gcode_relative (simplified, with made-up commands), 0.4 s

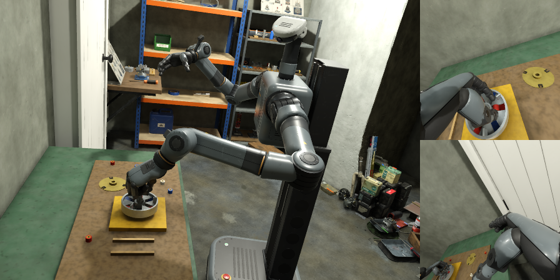R 509 -103 351, -3 92 -38, 100 1 -5, 96, tips 17 -13 122, 29 106 124, 6 107 125, -18 107 121. L 502 483 85, 4 -28 -96, -88 -47 10, 8, tips 16 -29 123, 25 -63 125, 6 -43 74, -13 -40 66. Camera 322 1357 648, -1 -92 -38, -99 -5 13

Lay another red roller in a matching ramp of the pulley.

T2 G91 G1 X21.6 Y33.9 Z29.4 A11.3 B2.2 C0.9 S15.1
T2 M100 (thumb) 0.0 2.4 0.0
T2 M100 (index) 0.1 -2.4 0.0
T2 M100 (ring) 0.1 0.1 0.9
